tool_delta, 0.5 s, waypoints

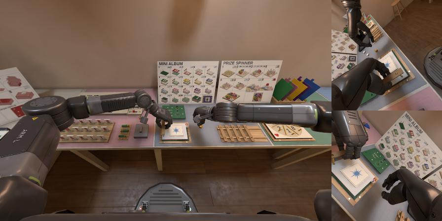R 177 502 357, 0 100 0, -27 0 96, 9, tips 15 35 124, 23 59 125, 6 59 125, -10 40 66, -21 39 59. L -14 538 354, -6 100 -1, -100 -6 0, 13, tips 14 -33 124, 23 -61 125, 6 -61 125, -10 -43 56, -22 -42 51. Base. Head 0 47. Camera 605, 0 75 66, 100 0 0

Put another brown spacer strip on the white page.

R500500500500500500501t500500500i501500500m500500500r500500500l501500500 L500499516500500500487t501487496i499506498m500505498r500501500l500500500 B500500500
